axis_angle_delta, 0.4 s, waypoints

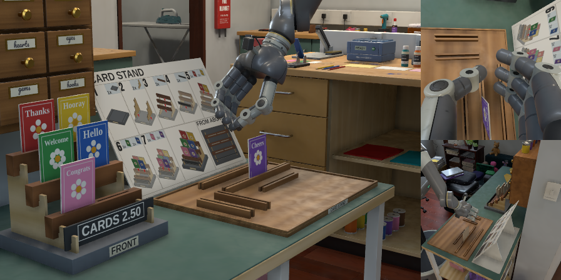R 573 -155 171, 36 48 -80, 90 -42 15, 12, tips 0 -19 176, 30 16 179, 0 17 179, -30 16 178. Base. Camera 174 1230 448, 30 -93 -22, -95 -31 0

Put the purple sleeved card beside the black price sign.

position: -3.4 -9.1 -1.6; rotation: 0.30 0.80 0.52 1.9; gripper: 1.2; thumb: 0.0 0.1 0.0; index: 0.0 -0.1 0.0; middle: 0.0 -0.1 0.0; ring: 0.0 -0.1 0.0
base: 0.0 0.0 0.0
